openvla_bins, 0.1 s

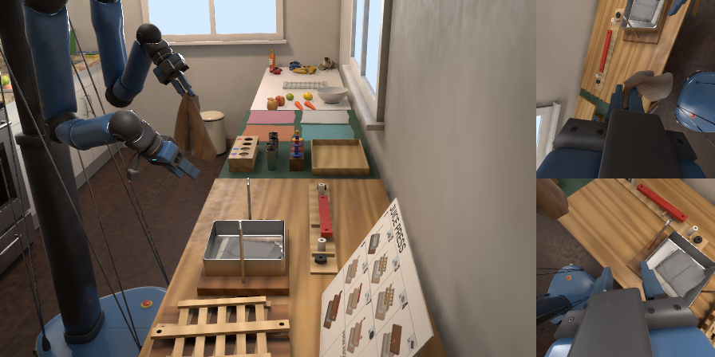R -219 -16 1289, 54 50 68, 75 9 -66, 50. L -245 -257 1469, 55 83 -5, -82 55 15, 12. Base. Camera 709, -3 -92 -40

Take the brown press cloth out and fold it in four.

128 128 128 128 128 128 135 128 128 128 128 128 128 17 128 128 128
